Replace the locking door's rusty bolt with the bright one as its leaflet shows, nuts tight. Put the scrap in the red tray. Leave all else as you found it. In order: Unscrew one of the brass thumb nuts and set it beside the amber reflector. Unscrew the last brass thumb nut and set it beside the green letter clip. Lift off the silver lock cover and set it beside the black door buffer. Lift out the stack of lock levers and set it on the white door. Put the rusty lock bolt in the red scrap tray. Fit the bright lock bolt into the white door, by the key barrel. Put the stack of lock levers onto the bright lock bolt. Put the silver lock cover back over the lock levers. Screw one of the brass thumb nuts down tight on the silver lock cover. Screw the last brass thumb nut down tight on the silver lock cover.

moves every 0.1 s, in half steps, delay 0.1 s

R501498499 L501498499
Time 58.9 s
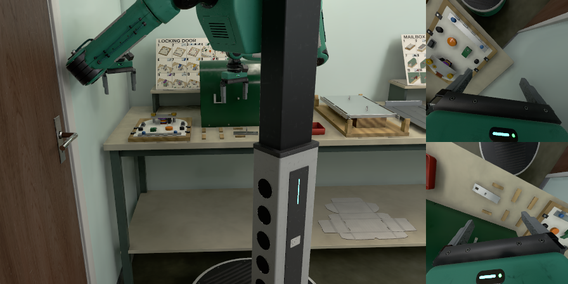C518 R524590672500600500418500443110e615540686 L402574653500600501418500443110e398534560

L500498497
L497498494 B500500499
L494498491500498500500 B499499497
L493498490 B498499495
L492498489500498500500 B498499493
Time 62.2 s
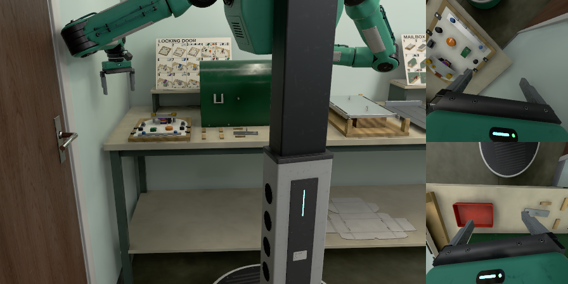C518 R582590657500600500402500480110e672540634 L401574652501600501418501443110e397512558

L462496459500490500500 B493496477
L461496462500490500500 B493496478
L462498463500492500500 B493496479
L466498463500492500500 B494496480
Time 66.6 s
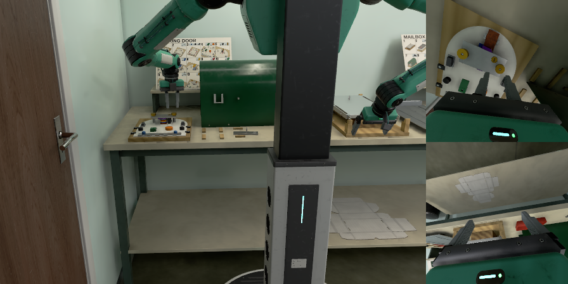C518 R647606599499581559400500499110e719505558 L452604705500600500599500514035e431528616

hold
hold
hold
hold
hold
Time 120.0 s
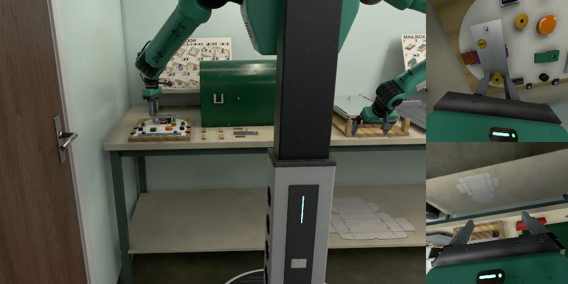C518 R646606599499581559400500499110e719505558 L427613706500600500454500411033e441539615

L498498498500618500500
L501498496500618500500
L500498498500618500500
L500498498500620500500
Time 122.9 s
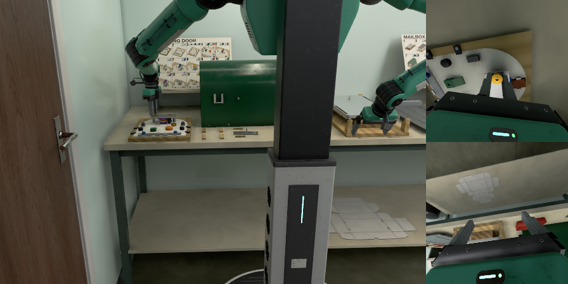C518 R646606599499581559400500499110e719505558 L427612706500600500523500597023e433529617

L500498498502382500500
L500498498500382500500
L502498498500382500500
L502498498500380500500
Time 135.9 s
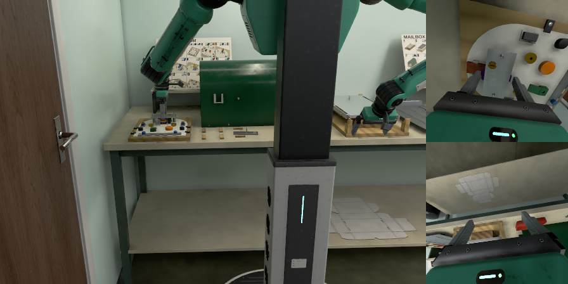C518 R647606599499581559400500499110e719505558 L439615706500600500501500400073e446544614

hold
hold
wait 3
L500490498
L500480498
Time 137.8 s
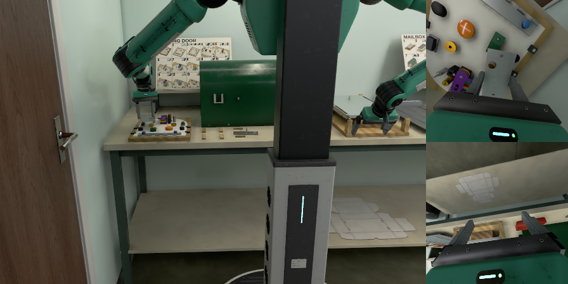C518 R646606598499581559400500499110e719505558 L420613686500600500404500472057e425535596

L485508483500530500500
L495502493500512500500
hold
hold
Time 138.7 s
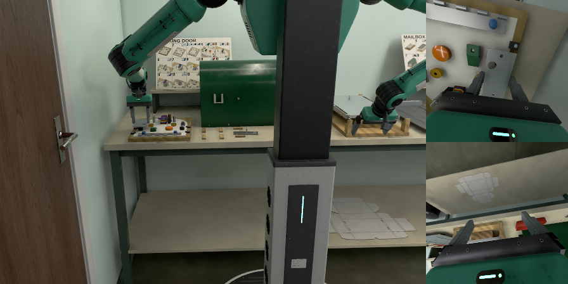C518 R646606599499581559400500499110e719505558 L416618682500600500400500500057e423534593

L500506500502500500517
hold
hold
hold
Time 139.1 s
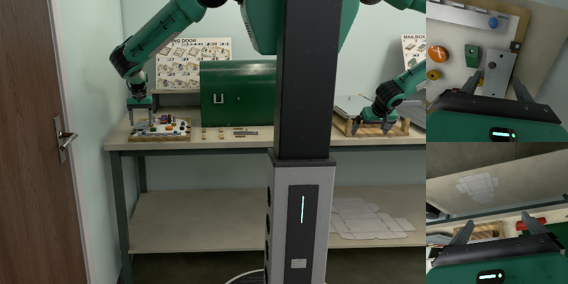C518 R646606599499581559400500499110e719505558 L416619682500600501400500500074e423534593

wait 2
L500492498
L504484501500496500503
L512474511500476500500
L526468523500454500503
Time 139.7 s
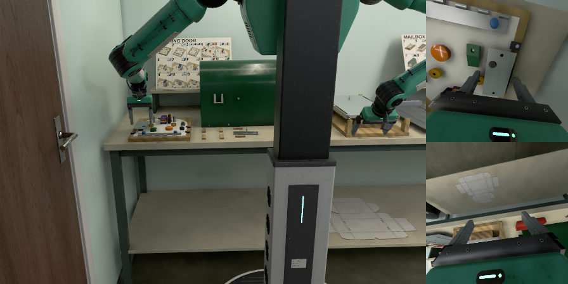C518 R646606599499581559400500499110e719505558 L416617682500600500400500497077e423534593

L543474541500426500500
L557484554500404500500
L560490558500392500500
L556494556500388500504
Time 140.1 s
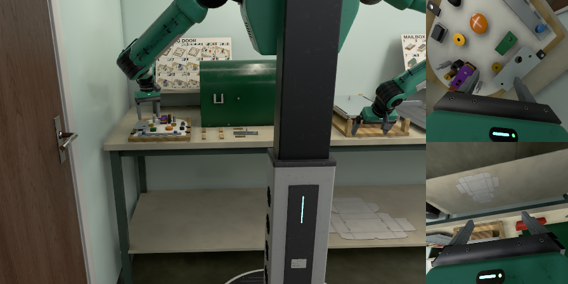C518 R646606599499581559400500499110e719505558 L425612691500600500418500443079e428537599

L553494553500388500500
L551496551500396502500e555514553
L543496541500416502500
L529496528502442500500
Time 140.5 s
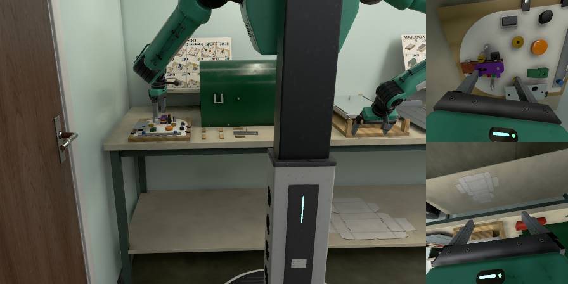C518 R647606599499581559400500499110e719505558 L437612704500600499487499401083e442542612

L516498513502470500500
hold
L498498498500498500500
L498498498
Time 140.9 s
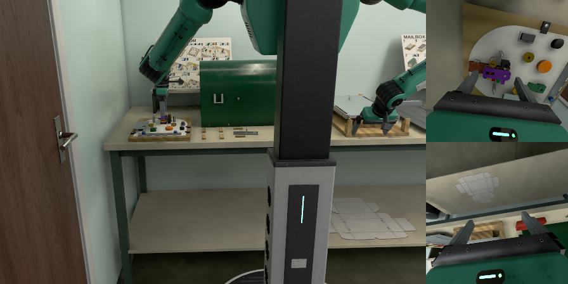C518 R647606599499581559400500499110e719505558 L439612706500600500501500400083e444543614

hold
L500502498
L500514498
L500528498
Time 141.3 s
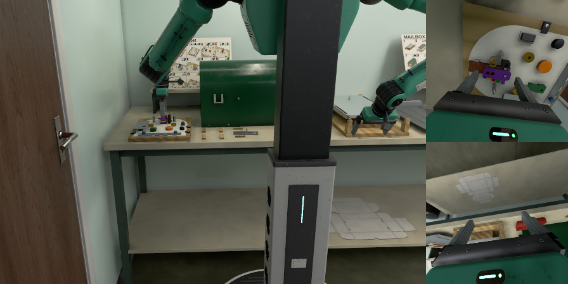C518 R647606599499581559400500499110e719505558 L439612706500600500501500400083e445543614

L498536498
L498534500
L500522500
hold
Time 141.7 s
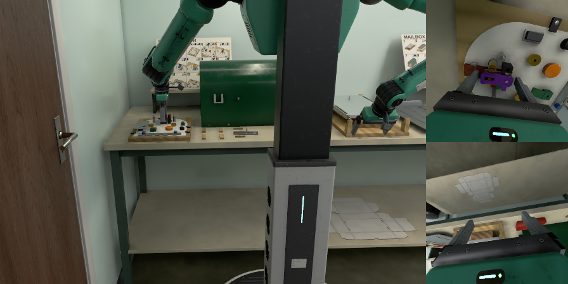C518 R647606599499581559400500499110e719505558 L439620706500600500501500400083e447544615

hold
L501498496502500500474
hold
hold
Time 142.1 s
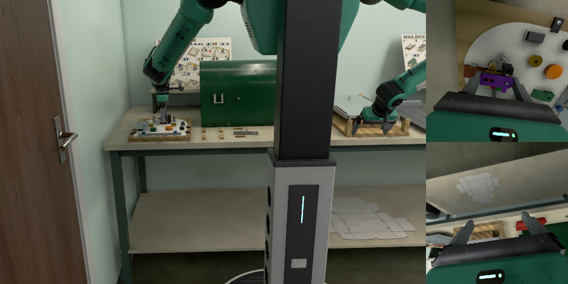C518 R647606599499581559400500499110e719505558 L439620706500600501501501400069e448545615

hold
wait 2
L498490498
L498478498
L498464498
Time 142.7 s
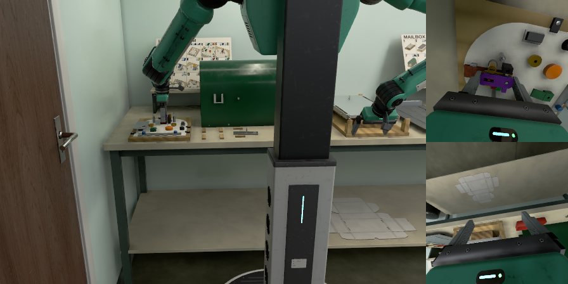C518 R647606599499581559400500499110e719505558 L439619706500600501501501400069e447545615

L501458496
L501460486
L500468469
L499484443
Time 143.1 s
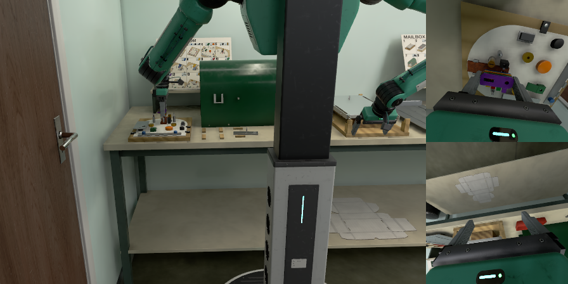C518 R647606599499581559400500499110e719505558 L439611704500600501501501400069e444544612

L499500422
L498514414498500500500
L497520420
L500524437e480504447
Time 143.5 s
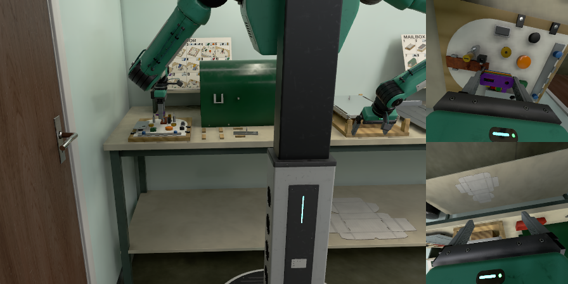C518 R646606598499581559400500499110e719505558 L439613687500600500501500400069e436548594

L500518459
L500510480
L500502492
hold
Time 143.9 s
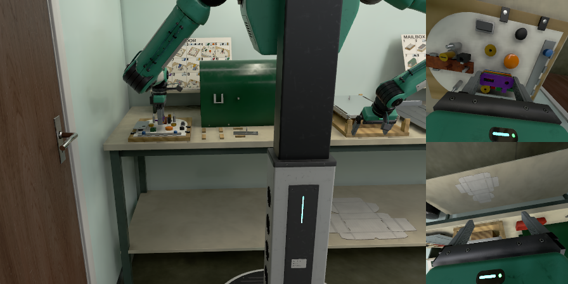C518 R646606599499581559400500499110e719505558 L439616682500600500501500400069e435548589

hold
L500510498
L500522498
L500528498500502498500
L498524500
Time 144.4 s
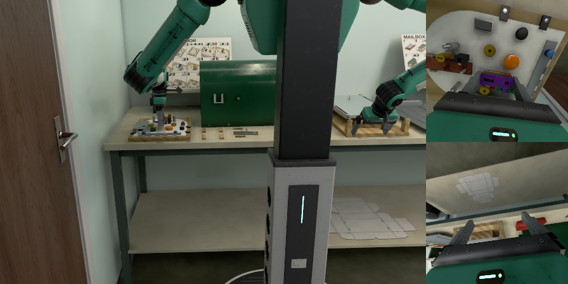C518 R646606599499581559400500499110e719505558 L439619681500600500501500400069e436549590

L500514500
L500506498502500500515
hold
hold
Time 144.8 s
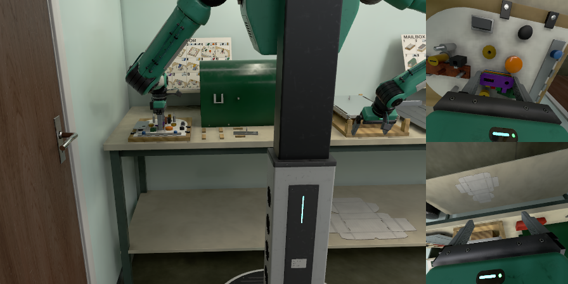C518 R646606599499581559400500499110e719505558 L439622682501600500500500400073e437549590

hold
hold
hold
L500478498
L500456498500500500496
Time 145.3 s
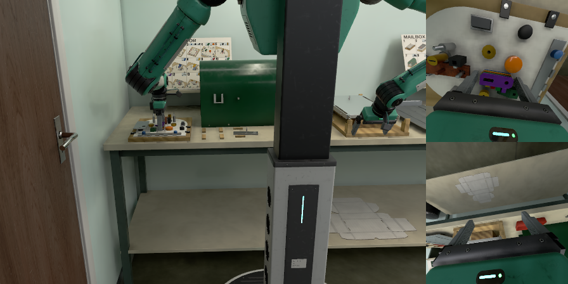C518 R647606599499581559400500499110e719505558 L439622682501600501500501400084e437549590

L500446502
L500452510500500500492
L499470524
L500490541498500500479
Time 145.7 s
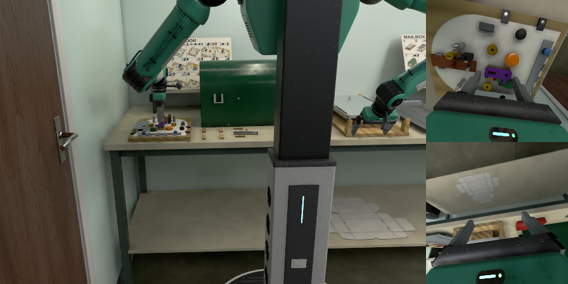C518 R647606598499581559400500499110e719505558 L438611684500600501500501400072e434547591

L502500562
L503500578500500500482
L502498584
L502498582502500502492
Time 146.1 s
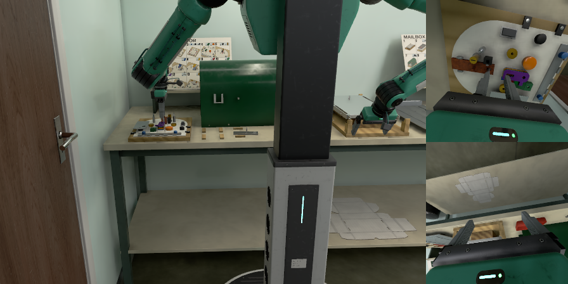C518 R646606599499581559400500499110e719505558 L439612697501600500500500400034e440546602

L502496565
L499498545
L498498520
hold
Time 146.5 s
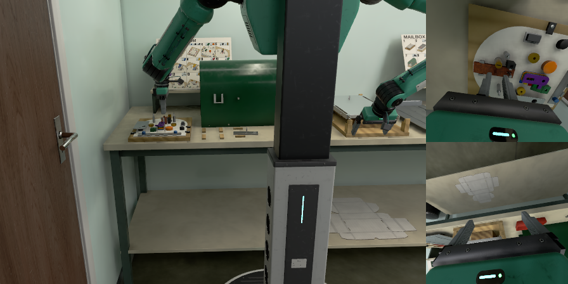C518 R647606599499581559400500499110e719505558 L439612710500600500500500400025e447542617

hold
L498498498
L500500500
L500514500
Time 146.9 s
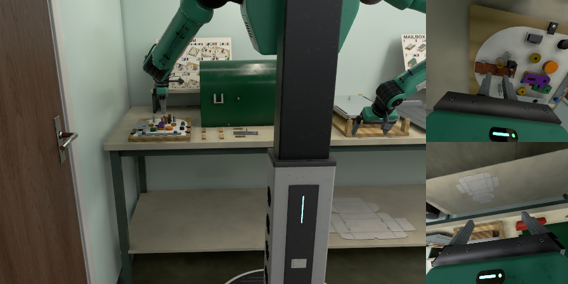C518 R646606598499581559400500499110e719505558 L439612710500600500500500400025e448542618

L500528498500498500500
L499534496
L500532498
L500520498
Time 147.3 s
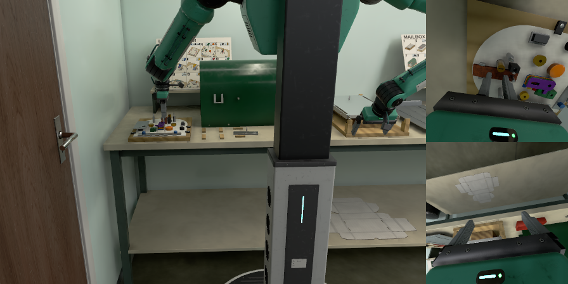C518 R647606599499581559400500499110e719505558 L439619710500600500501500400025e450543620

L500506498
hold
L498498498500500500474
hold
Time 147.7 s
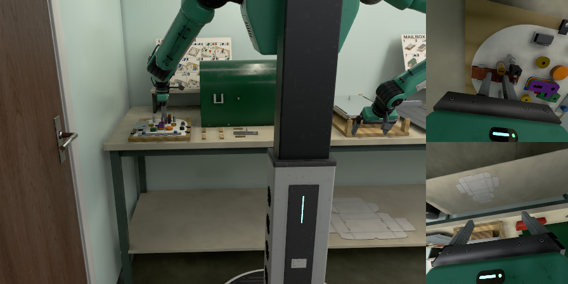C518 R647606599499581559400500499110e719505558 L439620710500600500501500400011e451543620

hold
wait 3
L500486498
L500472498
L500454498e479492492
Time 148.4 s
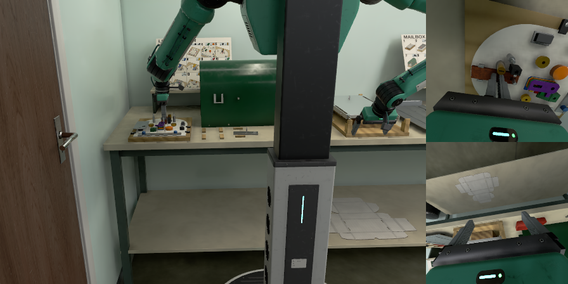C518 R647606599499581559400500499110e719505558 L439619710500600500501500400005e451543620

L501440496
L506420491500502500500
L515402485500504498500
L532392470500508498500
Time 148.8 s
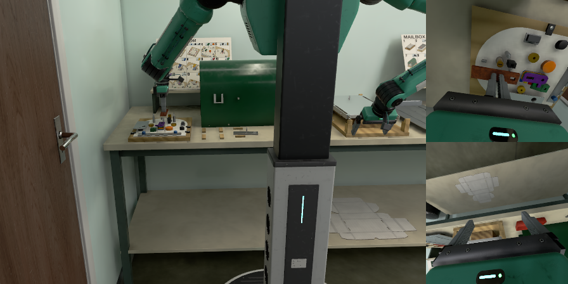C518 R646606599499581559400500499110e719505558 L439607710500600500500500400005e445541617

L549390457500514500500
L559394448500518500500
L563394447498520500500e474490479
L563394449498522500500e470478488
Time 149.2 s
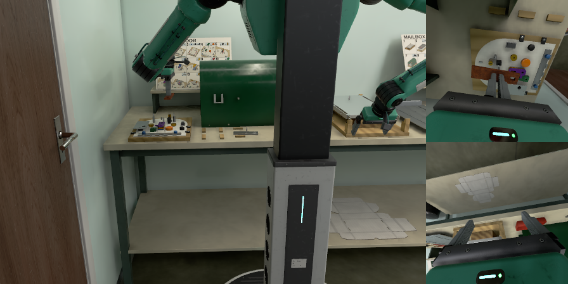C518 R646606599499581559400500499110e719505558 L448585702500600501491501400005e438541609

L562394451498522500500e452452497
L565400449498522498500e438426502
L565408447498522498500e437414508
L564434451498518498500e453428509
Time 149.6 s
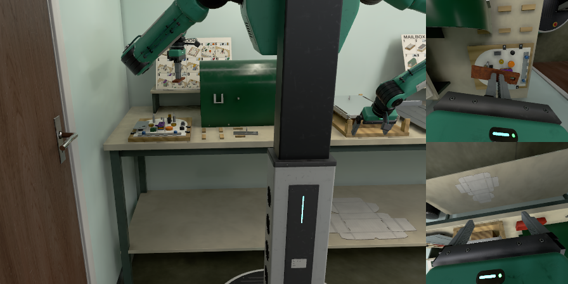C518 R647606599499581559400500499110e719505558 L463562690499600501474501403005e425527608

L562462455498516498500e469446510
L570486456498520500500e488468512
L580500454500522500500e506494513
L596518457500524498500e525520519
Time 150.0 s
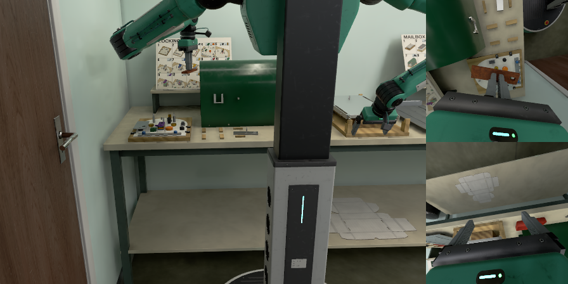C518 R646606599499581559400500499110e719505558 L477555681499600500461500408005e422520610

L605532461500526498500e529516530
L610544466500530500500e539518540
L612552469500534500500e551532541
L614558471498534500500e562546537
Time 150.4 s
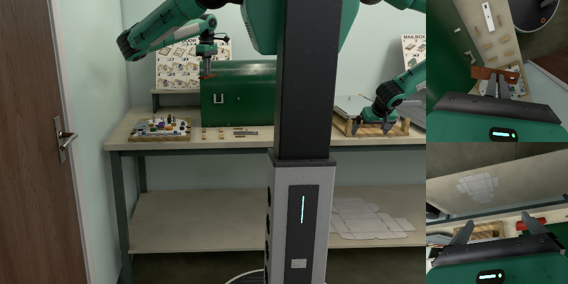C518 R647606599499581559400500499110e719505558 L496562674499600501446500416005e427523614

L613558473500532500500e568546536
L611558473500530498500
L612558471500532498500
L611556473500532500500
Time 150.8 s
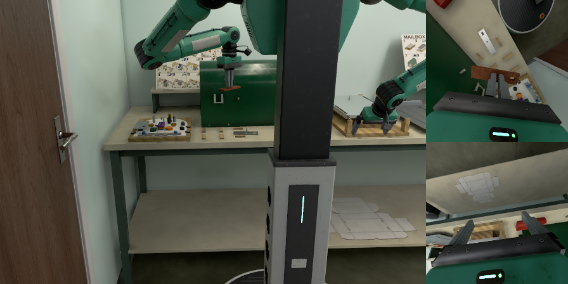C518 R647606599499581559400500499110e719505558 L523576668500600500426500433005e445535623

L612558477500530500500
L613558483500530498500e590530532
L614558490500530498500
L613554497502530498500
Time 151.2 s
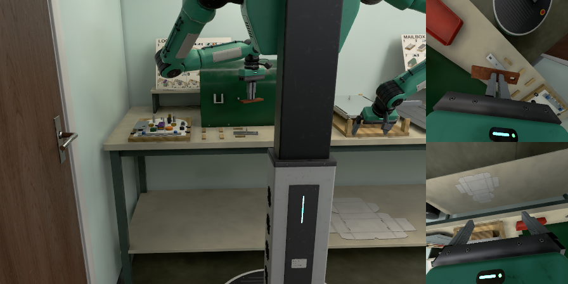C518 R647606599499581559400500499110e719505558 L547589664500600500413499452005e464542630

L614554502500530498500
L613554508500530500500
L611554513500528500500e612502524
L613554518502530498500e614496520
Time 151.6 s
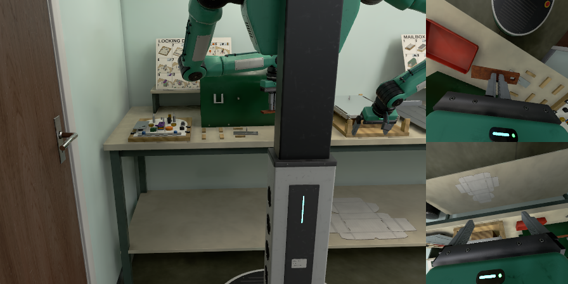C518 R647606599499581559400500499110e719505558 L569600665499600499405499469005e481545633

L610554519502530498500e618492513
L607554517500528498500e619492505
L595552516500524498500e615490498
L571544514500518498500e591490493
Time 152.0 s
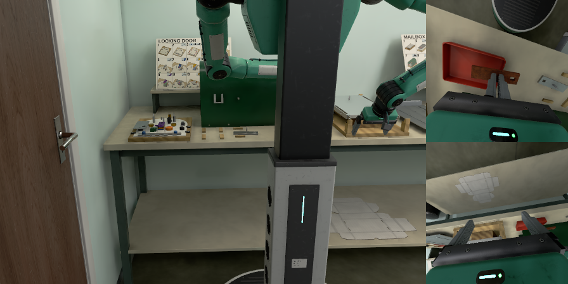C518 R647606599499581559400500499110e719505558 L592612669499600500401499490005e506544636

L545530511502510498500
L519514506
hold
L496498499
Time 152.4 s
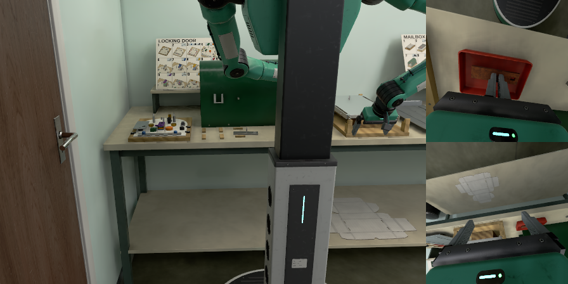C518 R647606599499581559400500499110e719505558 L604620671499600500400499499005e520543635

hold
hold
hold
L500504498498500500500
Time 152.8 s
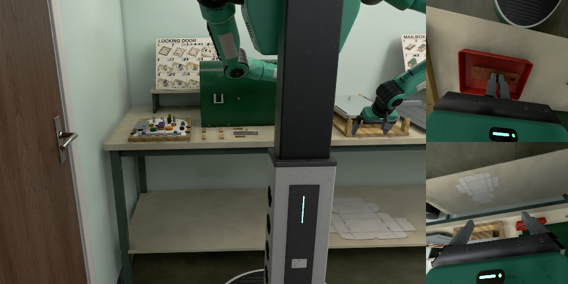C518 R647606599499581559400500499110e719505558 L604620671500600500400500499005e520543634

L502514500
L502518500
L502514500
L500506498
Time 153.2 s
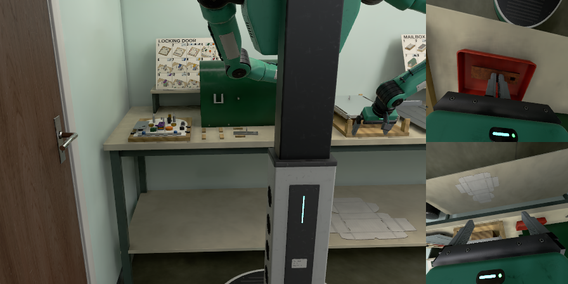C518 R647606599499581559400500499110e719505558 L604623671500600499400499499005e522543634

L498504498500500500520
hold
hold
hold
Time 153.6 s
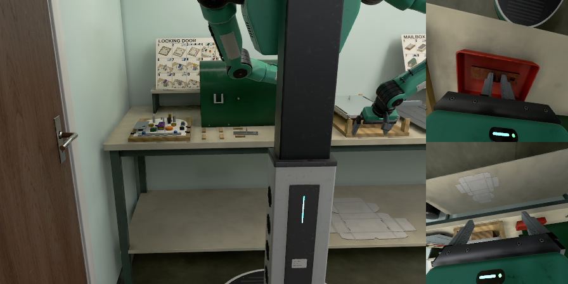C518 R647606598499581559400500499110e719505558 L604624671500600499400500499026e523544633

hold
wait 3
L496496497
hold
hold
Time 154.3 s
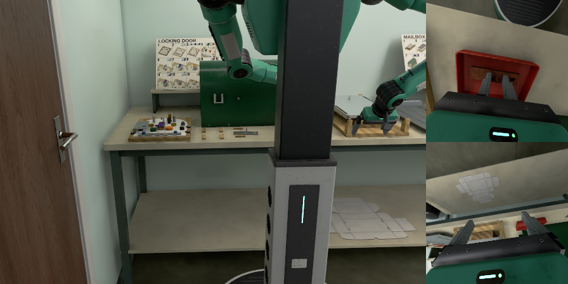C518 R647606599499581559400500499110e719505558 L604624671499600499400499499025e523543633

hold
L498476498
L494458499
L472456499
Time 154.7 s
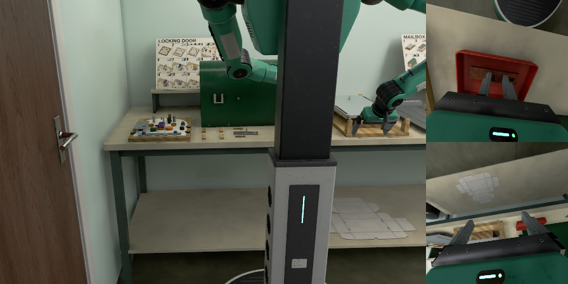C518 R647606599499581559400500499110e719505558 L604623671499600499400499499025e523543633

L444468495498502500500
L407482494498504500500e402506512
L381494493500506500500e380506507
L365502492500506500500e370506497
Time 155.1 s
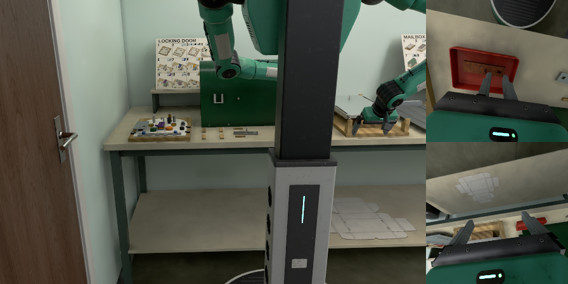C518 R647606599499581559400500499110e719505558 L594616671500600499400500500025e509544636

L363502492500506500500e372502489
L363502492500506500500e375494484
L363502492500506500500e378488478
L367502493500506500500e387484474
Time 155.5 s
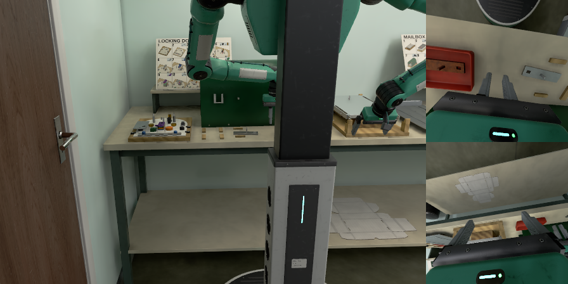C518 R647606599499581559400500499110e719505558 L562616670500600500400500505025e475544633

L375502492500506500500e397482472
L403500494e423482477
L434500495500502500500
L468498498
